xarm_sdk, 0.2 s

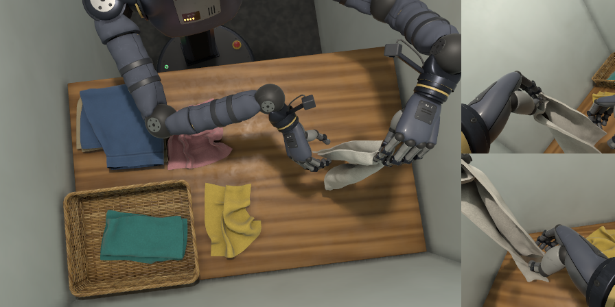R 607 203 282, 30 76 -58, 93 -37 0, 36, tips 15 21 124, 21 72 126, 4 72 125, -13 73 122, -28 75 109. L 649 256 472, 43 -38 -82, -61 55 -57, 0, tips 15 -46 122, 22 -60 127, 3 -57 126, -13 -49 121, -28 -50 110. Base. Camera 615 -68 1169, -9 3 -100, 31 95 0
right.set_servo_cartesian([606.7, 202.7, 281.9, -180.0, -54.7, 68.1])
right.set_gripper_position(320)
right.move_thumb(15.1, 21.3, 124.1)
right.move_index(20.8, 72.5, 125.6)
right.move_middle(4.2, 72.3, 125.0)
right.move_ring(-12.5, 73.2, 121.8)
right.move_little(-27.5, 75.3, 109.3)
left.set_servo_cartesian([648.8, 256.2, 471.9, -144.9, 0.3, -131.6])
left.set_gripper_position(0)
left.move_thumb(15.5, -45.9, 121.6)
left.move_index(21.7, -59.6, 127.0)
left.move_middle(3.4, -56.9, 125.9)
left.move_ring(-13.0, -48.8, 121.2)
left.move_little(-27.7, -50.3, 109.5)
base.move(0.0, 0.0, 0.0)

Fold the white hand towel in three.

right.set_servo_cartesian([616.4, 206.2, 267.7, -180.0, -54.7, 68.2])
right.set_gripper_position(322)
right.move_thumb(15.1, 20.6, 124.1)
right.move_index(20.7, 72.4, 125.6)
right.move_middle(4.2, 72.2, 125.0)
right.move_ring(-12.6, 73.1, 121.8)
right.move_little(-27.5, 75.5, 109.3)
left.set_servo_cartesian([648.8, 255.8, 472.0, -144.9, 0.3, -131.6])
left.move_thumb(20.8, -80.2, 99.6)
left.move_index(19.4, -30.1, 112.9)
left.move_middle(4.8, -43.1, 118.7)
left.move_ring(-12.9, -49.1, 121.6)
left.move_little(-27.6, -50.8, 109.5)
